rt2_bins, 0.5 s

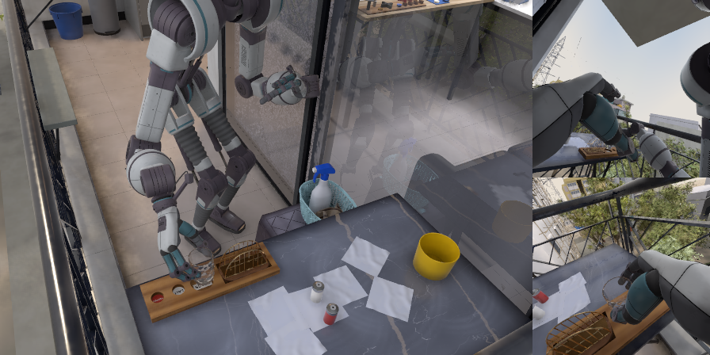R 550 -648 821, 65 22 -72, 32 -95 0, 56, tips 20 17 153, 30 95 155, 5 93 154. L 347 -57 1002, -31 -94 -16, -59 32 -75, 119, tips 21 14 152, 30 -130 154, 6 -130 154. Base. Camera 1095 -1163 1767, -42 63 -65, 80 59 5

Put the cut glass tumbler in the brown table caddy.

0 127 128 125 129 130 128 166 128 128 128 128 128 128 128 128 128 128 128 128 128 128 128 0 128 128 128 128 128 128 128 128 128 128 128 128
